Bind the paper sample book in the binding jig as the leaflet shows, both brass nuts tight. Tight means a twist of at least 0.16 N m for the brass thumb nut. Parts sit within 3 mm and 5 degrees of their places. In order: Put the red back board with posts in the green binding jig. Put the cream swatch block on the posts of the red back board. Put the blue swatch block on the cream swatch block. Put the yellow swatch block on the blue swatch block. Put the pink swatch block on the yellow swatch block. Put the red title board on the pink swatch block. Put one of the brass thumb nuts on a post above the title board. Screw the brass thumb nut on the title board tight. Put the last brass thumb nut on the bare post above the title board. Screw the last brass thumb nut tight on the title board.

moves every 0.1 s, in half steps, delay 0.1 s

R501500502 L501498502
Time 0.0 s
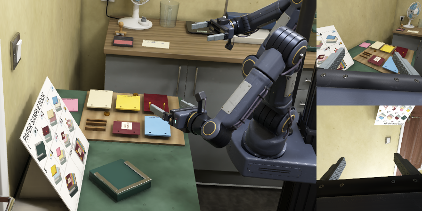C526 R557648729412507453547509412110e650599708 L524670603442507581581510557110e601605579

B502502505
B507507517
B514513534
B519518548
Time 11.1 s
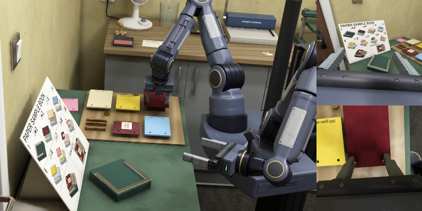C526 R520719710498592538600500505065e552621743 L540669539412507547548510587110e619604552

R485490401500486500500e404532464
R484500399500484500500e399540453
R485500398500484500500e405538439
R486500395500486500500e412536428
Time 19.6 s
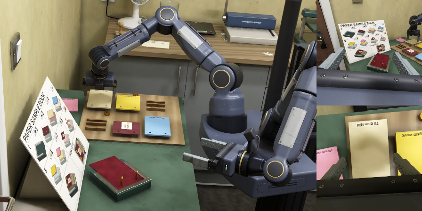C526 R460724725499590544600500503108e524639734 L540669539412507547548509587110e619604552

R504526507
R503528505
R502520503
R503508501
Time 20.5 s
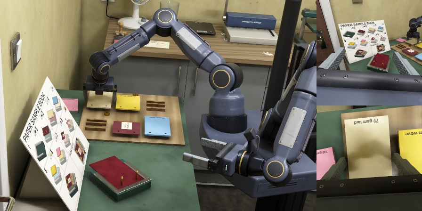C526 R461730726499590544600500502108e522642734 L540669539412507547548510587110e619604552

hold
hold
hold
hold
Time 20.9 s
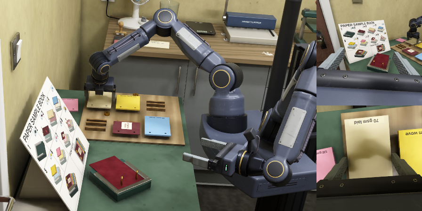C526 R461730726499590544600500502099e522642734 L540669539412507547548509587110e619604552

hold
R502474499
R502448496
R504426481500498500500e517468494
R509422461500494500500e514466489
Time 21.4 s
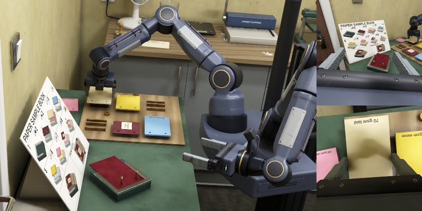C526 R461721724499590544600500503099e525637733 L540669539412507547548510587110e619604552

R517444433500490500500e505472478
R521474409500488500500e490486469
R523494398500486500500e480496465
R524498395500484500500e475500461
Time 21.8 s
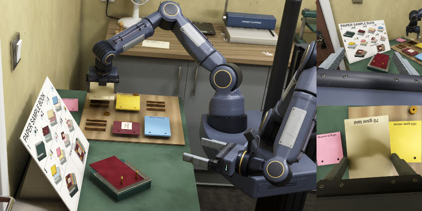C526 R464713709495590544599500511099e525633729 L540669539412507547548509587110e619604552

R523498398500484500500e473504458
R523498398500486500500e473506453
R522498396500486500500e472508449
R521500399499484498500e471510447
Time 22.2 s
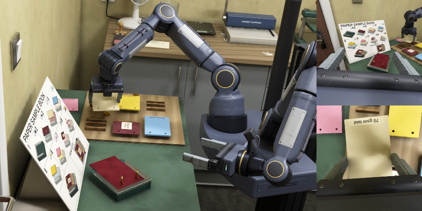C526 R469713686490589544598500522099e520633720 L540669539412507547548509587110e619604552

R524498395499484498500e473510442
R525498397500486500500e474512436
R523500398500486500500e474516433
R522500396498484501500e478516428
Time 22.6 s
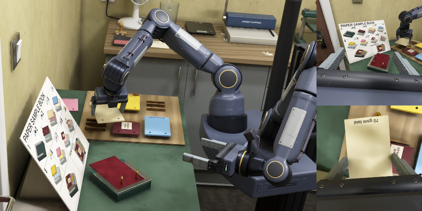C526 R473713663486590542594500533099e514635707 L540669539412507547548509587110e619604552

R523498398498484501500e482516426
R522498401500486500500e487516423
R523498398500486500500e490518417
R523500398500484500500e495520418
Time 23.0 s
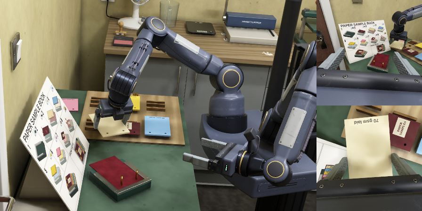C526 R478713640481590540590499543099e509639691 L540669539412507547548509587110e619604552

R523498398498484501500e499522416
R523498398498484501500e505522414
R522498396500484500500e512522410
R523500398500484500500e518522408
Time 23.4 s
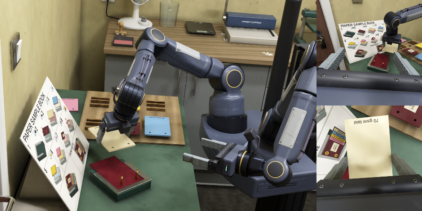C526 R482713616477590537584499554099e509643672 L540669539412507547548509587110e619604552

R522502401498486501500e523526412
R521504406498486501500
R515512434498490501500
R510518460498492501500
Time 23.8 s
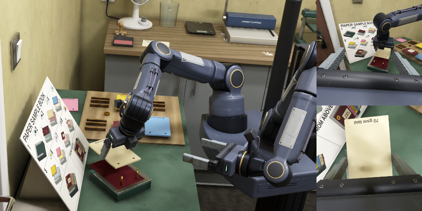C526 R486714595473590535578499562099e514649653 L540669539412507547548509587110e619604552

R504514483
hold
hold
hold
hold
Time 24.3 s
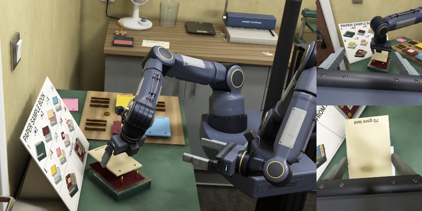C526 R487717591472590534577500564099e516651648 L540669539412507547548509587110e619604552

hold
R502496506
hold
hold
hold
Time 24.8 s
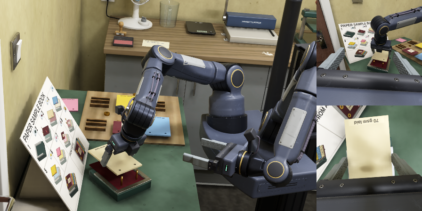C526 R487716592472590534577500564099e516651648 L540669539412507547548509587110e619604552

R509502492
R516506485500502500500
R514510489
R506510498
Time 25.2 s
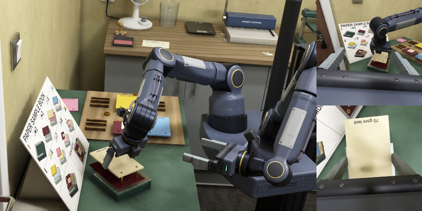C526 R489718589472590534577500564099e517652646 L540669539412507547548509587110e619604552

R502512503
R502514503
R501518502
R501522502
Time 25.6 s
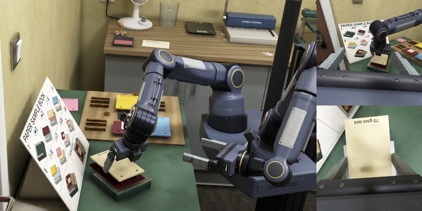C526 R489721589472590534577500564099e517653645 L540669539412507547548509587110e619604552

R501526502e495522496
R502524503
R502514503
hold
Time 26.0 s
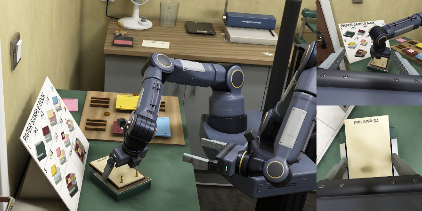C526 R489727589472590534577500564099e516657645 L540669539412507547548509587110e619604553

hold
hold
R501500502500500500514
hold
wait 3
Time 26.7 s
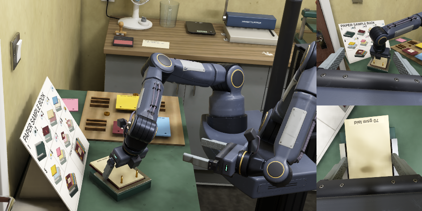C526 R489727589472590534577500564099e516657645 L540669539412507547548509587110e619604552

hold
R502492503
R502478503
R502456506502496499500
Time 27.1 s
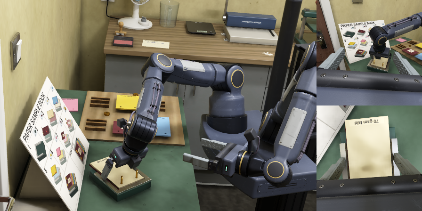C526 R489726589472590534577500564110e516656645 L540669539412507547548509587110e619604552

R504434514501490497500
R512438530499476491500
R520464554497458483500e470464583
R525488569498446478500e463476602
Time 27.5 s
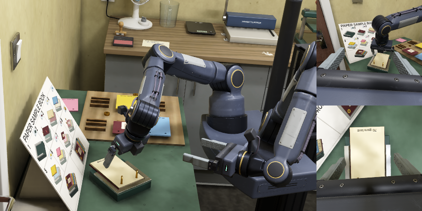C526 R490715592472591532571497571110e516648650 L540669539412507547548509587110e619604553

R527500573498442478500e470480602
R529506572497440481500e477484602
R529508572495440482500e482492603
R529506572495440482500e488496605
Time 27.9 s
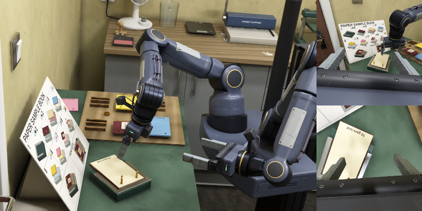C526 R496714607475595518533491594110e509643673 L540669539412507547548509587110e619604552

R528506574495438484500e495498605
R528506574494438487500e502500605
R528506570494440490500e509506603
R529506572493438493500e515508606
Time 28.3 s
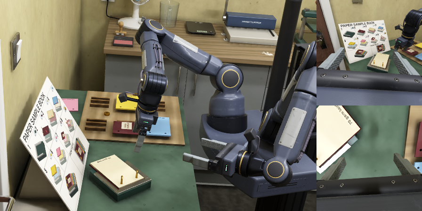C526 R503716624482598502480495598110e509643703 L540669539412507547548509587110e619604552

R529506572492438495500e522510607
R529504572491438496500e531516608
R528504570490440499500e539520608
R528506570488438500500e549524608
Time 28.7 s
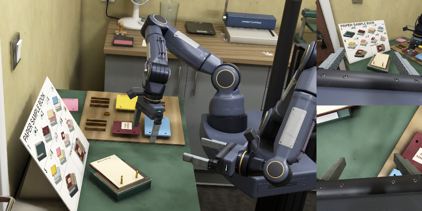C526 R509717638486598489442501582110e514644721 L540669539412507547548509587110e619604552

R528506570489438502500e556532607
R528504570489440505500e563542604
R528504570486440509500e577550603
R528508570485440510500e586558595
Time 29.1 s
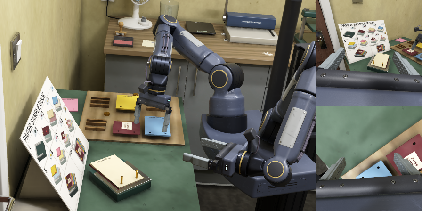C526 R515718655494596474409505541110e531654750 L540669539412507547548509587110e619604552

R529512572485440510500e593570588
R526518559486450509500e581568565
R516528537493468507500e550554537
R509526518498484504500
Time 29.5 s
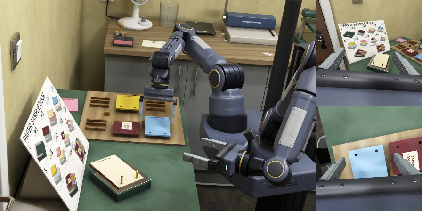C526 R521721668499593463400501504110e546666764 L540669539412507547548510587110e619604552

R504514507
hold
hold
hold
